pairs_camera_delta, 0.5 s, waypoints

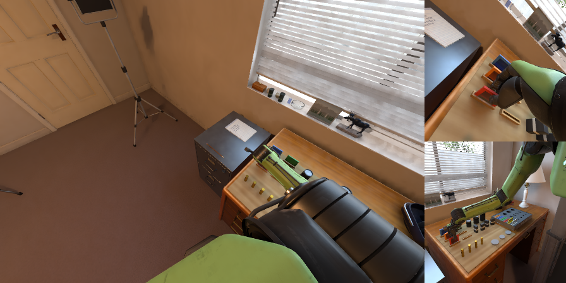R 294 121 851, 5 66 75, 72 -55 43, 0, tips 15 38 124, 24 53 125, 7 54 125, -10 40 64. Base. Head -28 52. Camera 812, 0 -62 -79

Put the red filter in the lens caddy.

position x=+1 y=-12 z=-20 rotation rx=+0.1 ry=+0.2 rz=-0.1 grip=+1 thumb thumb_x=+2 thumb_y=+20 thumb_z=-8 index index_x=-2 index_y=-10 index_z=-4 middle middle_x=-1 middle_y=-8 middle_z=-4 ring ring_x=+0 ring_y=+0 ring_z=-4 | base forward=+0 left=+0 turn_left=+0.0 | head pan=+0.1 tilt=+0.0
